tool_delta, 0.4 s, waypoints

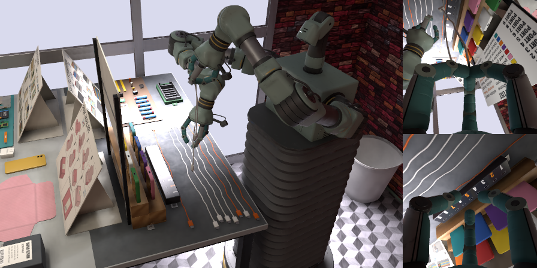R -6 950 1252, -28 93 -25, -69 -37 -62, 29, tips 0 -23 146, 19 11 146, -19 11 146. L -8 610 1112, -44 88 16, -41 -4 -91, 0, tips 0 7 134, 7 -4 133, -6 -4 133. Base. Camera 1116, 2 59 81, 100 -3 0

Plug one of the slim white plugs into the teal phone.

R500499503500500501501t500500500i500500500m500500500 L500500500500500500500t500490492i487507489m512508490 B500500500
